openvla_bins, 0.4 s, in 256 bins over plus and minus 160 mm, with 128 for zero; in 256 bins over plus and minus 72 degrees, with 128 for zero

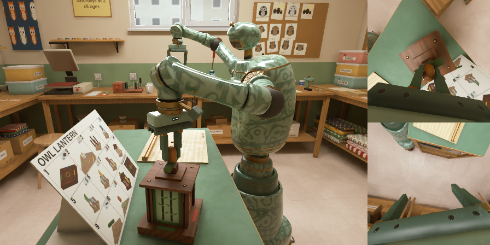R -43 -399 1491, -1 95 30, -88 14 -46, 110. L -34 86 597, 0 95 31, -83 18 -53, 26. Base. Camera 481, 0 -95 -31

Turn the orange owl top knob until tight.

128 128 128 128 128 128 255 129 128 128 129 208 154 0 128 128 128
